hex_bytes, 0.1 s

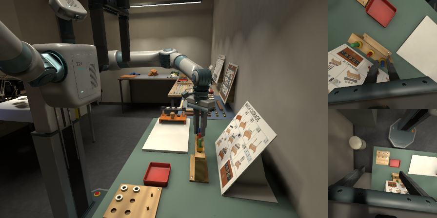R -132 16 521, 0 100 0, 20 0 98, 128. L 159 370 783, 0 100 0, -58 0 81, 29. Base. Camera 528, -1 30 95, 100 3 0

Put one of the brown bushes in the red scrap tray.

8008008008008008000008038037B4800800800C66800800800
